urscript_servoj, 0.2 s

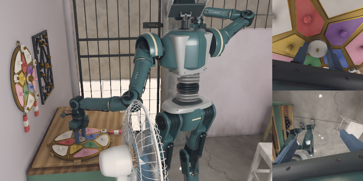R joints -3 112 32 128 -54 97 -132, 285 -304 455, 0 0 -100, 0 -100 0, 110. L joints -47 30 53 95 -127 83 -1, 86 602 45, 1 0 -100, 63 -78 0, 46. Torso joints 492. Base. Camera -1118 867 753, 84 -42 -34, -45 -89 -1
servoj([-0.0442, 1.9630, 0.5649, 2.2369, -0.9438, 1.6941, -2.3110]) # right
rq_move(0) # right
servoj([-0.8220, 0.5243, 0.9180, 1.6621, -2.2191, 1.4403, -0.0191]) # left
rq_move(149) # left
set_torso([0.492])
set_base([0.000, 0.000, 0.0000])

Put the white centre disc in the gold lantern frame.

servoj([-0.0446, 1.9639, 0.5653, 2.2367, -0.9432, 1.6939, -2.3109]) # right
servoj([-0.8208, 0.5239, 0.9162, 1.6600, -2.2202, 1.4383, -0.0199]) # left
rq_move(126) # left
